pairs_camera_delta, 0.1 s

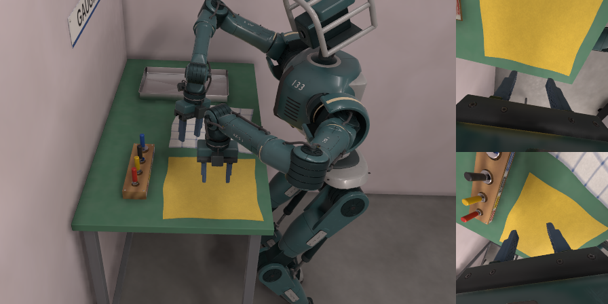R -123 -55 1532, -14 87 48, 69 -26 68, 56. L -34 74 1373, -5 79 61, 100 2 6, 57. Base. Camera 1037, 5 -80 -60

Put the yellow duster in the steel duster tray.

R: position x=+18 y=-7 z=+11 rotation rx=+0.3 ry=+8.6 rz=+3.6 | L: position x=+0 y=+0 z=+1 rotation rx=-0.2 ry=+0.0 rz=+0.2 | base forward=+0 left=+0 turn_left=+0.0
